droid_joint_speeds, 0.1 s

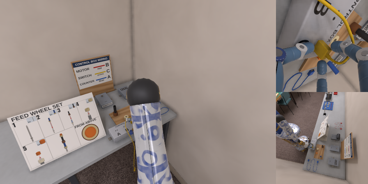R joints 19 34 -17 120 114 32 -136, 560 -219 851, 68 -1 -73, 73 0 68, 33, tips 0 -23 145, 22 13 147, -22 12 147. Torso joints 484. Base. Head -33 35. Camera 13 103 1527, 69 -45 -57, -55 -83 0

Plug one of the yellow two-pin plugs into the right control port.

[0.00, 0.00, 0.00, 0.00, 0.00, 0.00, 0.00, 0.66, 0.000, 0.000, 0.000, 0.000, 0.000, 0.000, 0.000, 0.000, 0.000, 0.000, 0.000, 0.000, 0.00, 0.00, 0.00]
